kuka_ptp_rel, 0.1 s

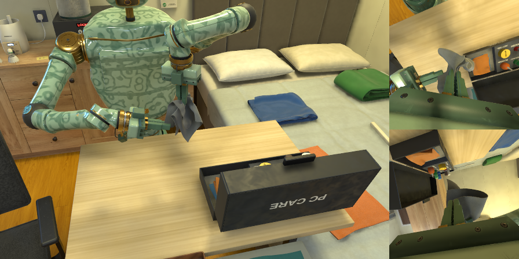R joints 68 27 -60 99 -87 47 -55, 512 69 246, 6 97 -24, -100 6 -1, 2. L joints 133 29 -106 95 -97 108 -4, 490 127 321, 1 0 -100, 53 85 1, 4. Torso joints 272. Base. Camera 1301 -11 811, -79 17 -59, 21 98 0

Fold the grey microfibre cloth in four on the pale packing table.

R: PTP_REL {A1 1.06, A2 0.36, A3 -0.57, A4 0.54, A5 -0.89, A6 0.40, A7 1.45}
R: GRIP(0.0)
L: PTP_REL {A1 -0.11, A2 0.72, A3 0.71, A4 0.63, A5 0.38, A6 -0.44, A7 0.50}
L: GRIP(0.0)
